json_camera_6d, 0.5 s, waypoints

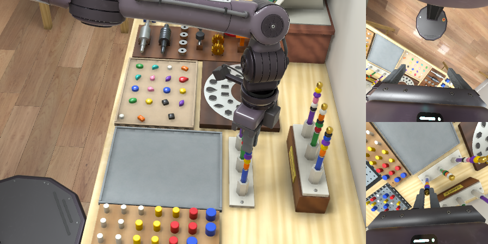R 140 45 1050, -3 73 69, 53 -57 63, 12. L -288 -400 1146, -2 72 69, -42 -63 65, 110. Base. Camera 922, 2 -72 -69
{"right": {"position": [0.140, 0.045, 1.050], "rotation": [-0.849, -0.380, 0.367, 0.527, -0.573, 0.627], "gripper": 0.012}, "left": {"position": [-0.288, -0.400, 1.146], "rotation": [-0.905, 0.279, -0.321, -0.425, -0.634, 0.646], "gripper": 0.110}, "base": [0.000, 0.000, 0.000]}

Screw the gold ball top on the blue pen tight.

{"right": {"position": [0.140, 0.044, 1.050], "rotation": [-0.909, -0.303, 0.286, 0.416, -0.621, 0.664], "gripper": 0.022}, "left": {"position": [-0.288, -0.400, 1.146], "rotation": [-0.905, 0.279, -0.321, -0.425, -0.634, 0.646], "gripper": 0.110}, "base": [0.000, 0.000, 0.000]}
